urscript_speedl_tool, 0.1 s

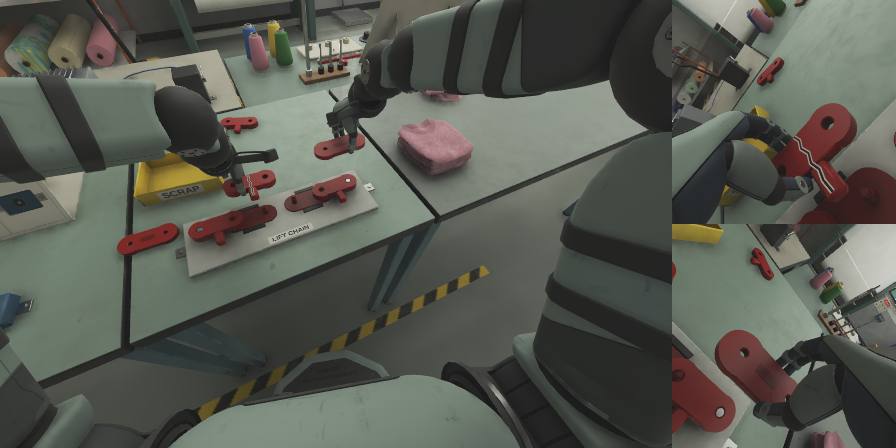R 21 332 453, 1 100 0, -42 1 91, 43, tips 13 12 104, 20 68 105, 5 68 105, -8 36 47. L -208 382 376, 0 100 1, 40 1 -92, 37, tips 12 -14 105, 20 -64 105, 5 -64 105, -8 -34 50. Base. Camera 458, 0 82 57, 100 0 0

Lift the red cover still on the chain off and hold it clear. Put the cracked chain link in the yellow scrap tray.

speedl(in_tool([0.000, -0.003, 0.000, 0.00, 0.00, 0.00]), a=5) # right
rq_move(167) # right
set_thumb([0.000, 0.000, 0.000]) # right
set_index([0.000, 0.000, 0.000]) # right
set_middle([0.000, 0.000, 0.000]) # right
set_ring([0.000, 0.000, 0.000]) # right
speedl(in_tool([-0.165, -0.179, 0.002, 0.00, 0.00, 0.04]), a=5) # left
rq_move(184) # left
set_thumb([0.000, 0.000, 0.000]) # left
set_index([0.000, 0.000, 0.000]) # left
set_middle([0.000, 0.000, 0.000]) # left
set_ring([0.000, -0.005, -0.014]) # left
set_base([0.000, 0.000, 0.00])
